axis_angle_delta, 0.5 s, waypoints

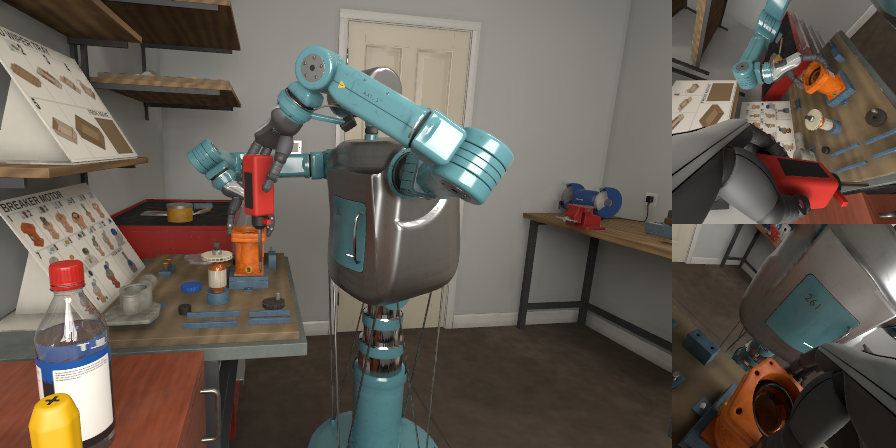R 398 -67 163, 0 3 -100, -96 27 1, 85, tips 16 -3 125, 21 97 125, 4 98 126. L 459 270 324, 35 9 -93, -23 97 0, 36, tips 17 -21 124, 22 -72 125, 4 -71 125. Base. Camera 644 979 392, -43 -88 -19, -90 43 3

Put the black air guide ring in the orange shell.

right position: 0.0 0.0 -0.1; gripper: 8.9; thumb: 0.0 -0.2 0.0; index: 0.0 0.2 0.0; middle: 0.0 0.2 0.0
left position: -0.1 0.0 0.1; gripper: 2.1; thumb: 0.0 -2.7 -0.8; index: -0.1 1.8 -0.5; middle: 0.1 0.7 -0.2
